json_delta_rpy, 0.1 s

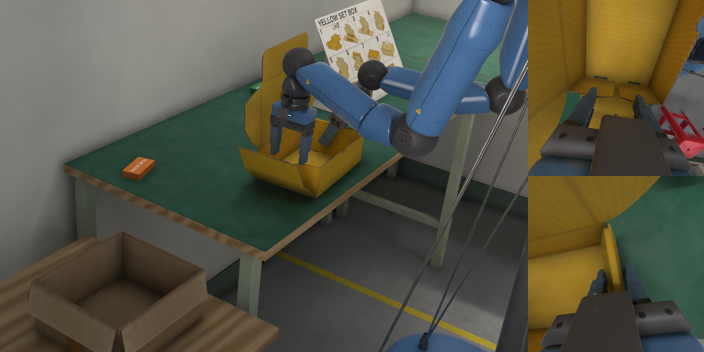R 500 -108 40, 43 2 -90, 0 -100 -2, 36. L 487 138 91, 1 0 -100, -100 1 -1, 67. Base. Camera -256 1597 870, 43 -78 -46, -85 -52 8

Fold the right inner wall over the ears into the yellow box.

{"right": {"position": {"x": -0.3, "y": -0.5, "z": -0.1}, "rotation": {"roll": -0.1, "pitch": 0.2, "yaw": -0.2}, "grip": 0.01}, "left": {"grip": 0.72}}
